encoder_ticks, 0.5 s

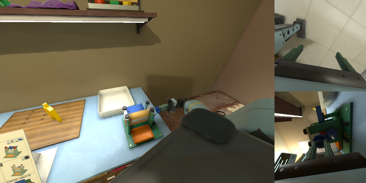R joints 25 55 -18 51 150 -98 -21, 394 -457 940, 27 96 0, -1 0 -100, 25. L joints -5 15 -28 36 -158 17 -171, 14 324 417, -1 0 -100, 2 100 0, 110. Torso joints 506. Base. Camera 100 -49 1447, 67 -46 -59, -57 -82 0
2328,2675,1841,2631,3754,938,1810,25,1995,2220,1727,2453,252,2237,102,110,506,0,0,2048

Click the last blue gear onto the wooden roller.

2313,2661,1881,2650,3726,944,1829,0,1995,2220,1726,2452,253,2236,101,110,506,0,0,2048
